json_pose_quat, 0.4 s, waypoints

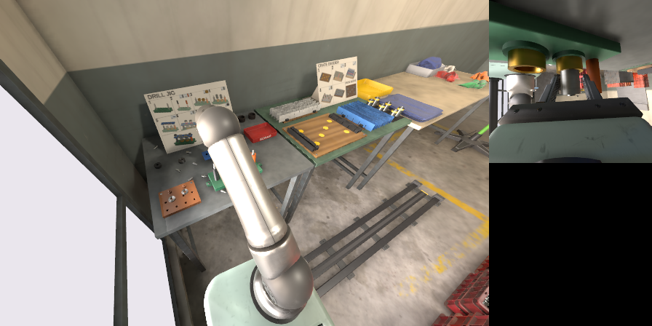R 492 -63 68, -66 -48 -57, 58 -81 0, 48. Base. Head -22 46. Camera 7 120 599, 64 -26 -72, -37 -93 0
{"arm": {"position": [0.492, -0.063, 0.068], "rotation": [0.141, 0.844, 0.273, -0.439], "gripper": 0.048}, "base": [0.000, 0.000, 0.000], "head": [-0.381, 0.803]}

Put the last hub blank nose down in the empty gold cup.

{"arm": {"position": [0.493, -0.062, 0.091], "rotation": [0.142, 0.844, 0.272, -0.439]}, "head": [-0.379, 0.803]}
